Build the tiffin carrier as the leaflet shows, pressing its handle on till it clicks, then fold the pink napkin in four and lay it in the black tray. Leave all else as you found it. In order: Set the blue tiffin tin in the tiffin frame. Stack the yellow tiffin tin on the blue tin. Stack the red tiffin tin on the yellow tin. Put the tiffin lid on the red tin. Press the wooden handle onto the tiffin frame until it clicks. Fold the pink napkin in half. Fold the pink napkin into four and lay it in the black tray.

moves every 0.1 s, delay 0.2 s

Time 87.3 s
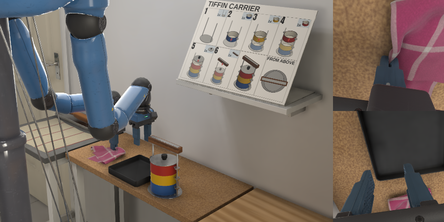C520 R481696689500600500429500430046e453649615 L446723734500600500418500443002e386647686

L500474497501500498500
L500463495501499498500
L501458492500498497500
L502457489500498496500
L503457487501498494500
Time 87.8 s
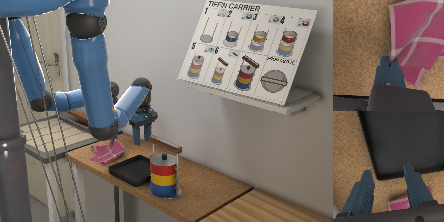C520 R481696689500600500429500430046e453649615 L447710733503600501419503442002e383648683

L504457485501497493500
L505458482501497492500
L504459479502497491500
L504460478502496490500
L504461476501496490500
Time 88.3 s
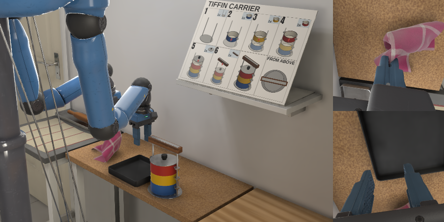C520 R481696689500600500429500430046e453649615 L449688726514599504422513439002e377650678

L505461476501496491500
L504462475501496491500
L504464475501497491500
L503468476501497491500
L502476482501498493500
